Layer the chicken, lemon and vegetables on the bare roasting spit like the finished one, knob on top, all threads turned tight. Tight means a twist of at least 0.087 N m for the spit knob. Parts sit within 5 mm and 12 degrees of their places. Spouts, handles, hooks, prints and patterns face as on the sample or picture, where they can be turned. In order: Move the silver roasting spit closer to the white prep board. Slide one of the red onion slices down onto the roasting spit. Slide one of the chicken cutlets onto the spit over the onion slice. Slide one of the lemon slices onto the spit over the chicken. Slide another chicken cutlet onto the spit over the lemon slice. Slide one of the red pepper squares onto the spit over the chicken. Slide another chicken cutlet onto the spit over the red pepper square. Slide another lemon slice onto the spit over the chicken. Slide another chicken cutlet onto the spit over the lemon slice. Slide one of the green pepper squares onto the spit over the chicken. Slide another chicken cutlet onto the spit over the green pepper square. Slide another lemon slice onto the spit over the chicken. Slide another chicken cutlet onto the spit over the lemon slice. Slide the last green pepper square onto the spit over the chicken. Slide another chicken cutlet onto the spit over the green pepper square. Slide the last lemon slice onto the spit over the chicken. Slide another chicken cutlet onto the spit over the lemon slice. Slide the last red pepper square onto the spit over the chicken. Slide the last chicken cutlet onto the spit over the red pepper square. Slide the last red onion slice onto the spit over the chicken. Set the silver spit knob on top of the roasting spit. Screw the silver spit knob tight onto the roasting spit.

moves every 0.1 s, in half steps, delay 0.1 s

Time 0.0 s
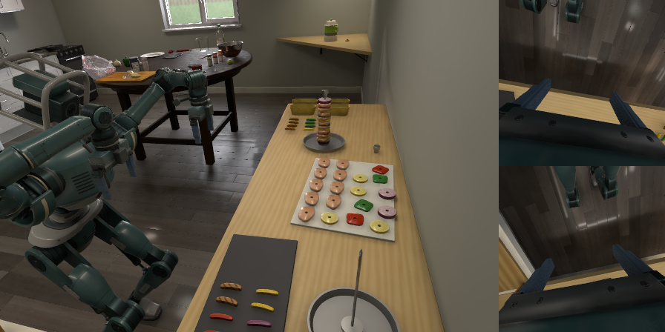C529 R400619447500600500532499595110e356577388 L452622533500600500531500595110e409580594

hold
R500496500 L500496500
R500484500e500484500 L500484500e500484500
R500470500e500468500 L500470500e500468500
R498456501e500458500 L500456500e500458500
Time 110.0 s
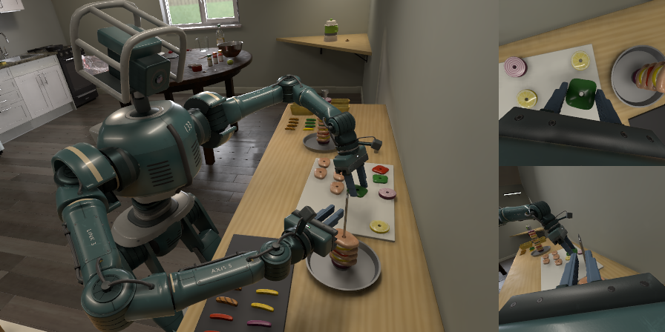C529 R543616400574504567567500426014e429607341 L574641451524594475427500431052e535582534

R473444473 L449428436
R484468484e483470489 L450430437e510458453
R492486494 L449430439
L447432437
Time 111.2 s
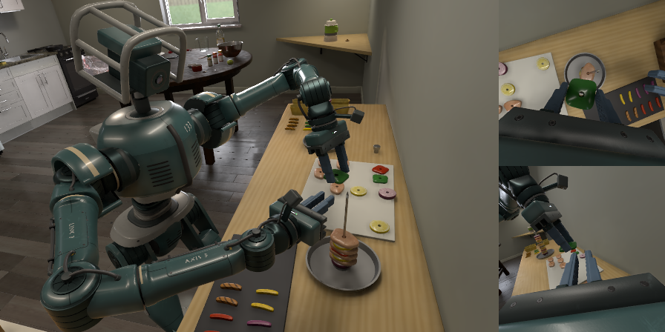C529 R537605394574503567567500426014e425600338 L551609423523594475426500432052e538565511

hold
hold
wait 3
L496498501
hold
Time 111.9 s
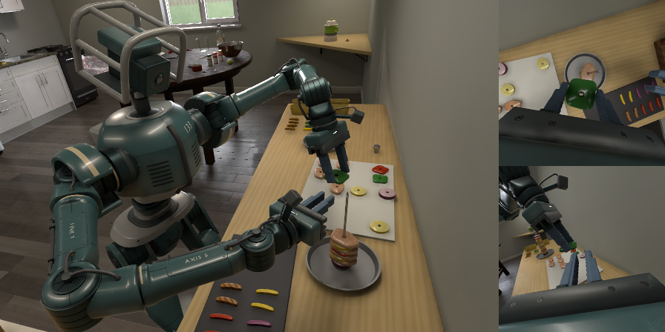C529 R537605394574503567567500426014e425600338 L551610423523594475426500433052e538565511

hold
hold
L506500482
L512502464
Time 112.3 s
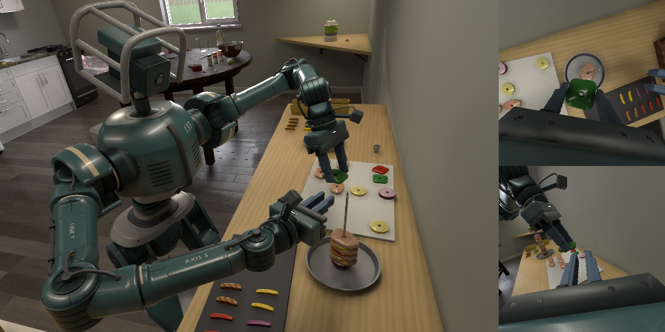C529 R537605395574503567567500426014e425601338 L551609422523594475426500432052e538565511

L514502449e501492452
L516502445e499490446
L514506454
L508512469
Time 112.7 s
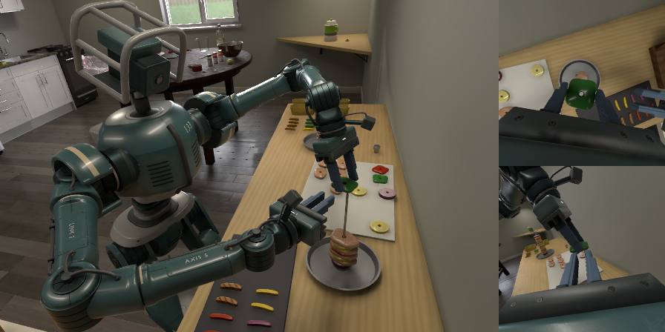C529 R537605394574503567567500426014e425600338 L554610411523594475426500433052e538564499

L504514486
L502512496
L500508500
hold
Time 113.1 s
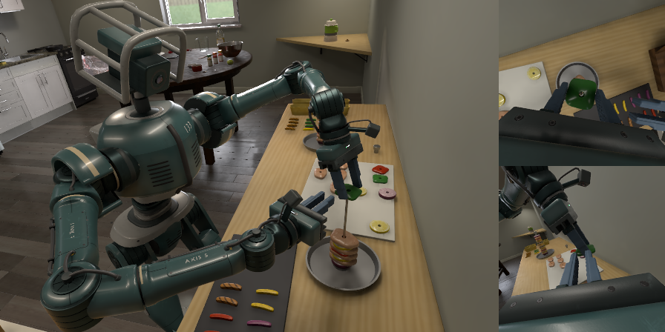C529 R537605395574503567567500426014e425600338 L555612409523594475426500433052e538565497

hold
L500502500500500500512
L500504500
hold
